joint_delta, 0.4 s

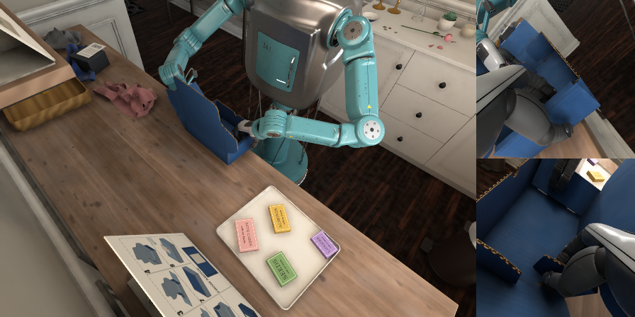R joints 57 24 -51 88 71 -82 -31, 482 -84 828, -15 -12 -98, 18 97 -15, 0, tips 17 39 123, 17 51 122, 4 51 121. L joints 48 43 -49 108 83 -71 -43, 424 127 842, 0 -4 -100, -1 100 -4, 38, tips 15 -25 124, 21 -78 126, 4 -78 125. Torso joints 268. Base. Camera 910 531 1575, -45 -41 -80, -70 71 3

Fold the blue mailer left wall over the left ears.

R494497495481499504487500t503526488i503486494m500497498 L502500501498503497498493t500498499i500506499m500503499 B500500500
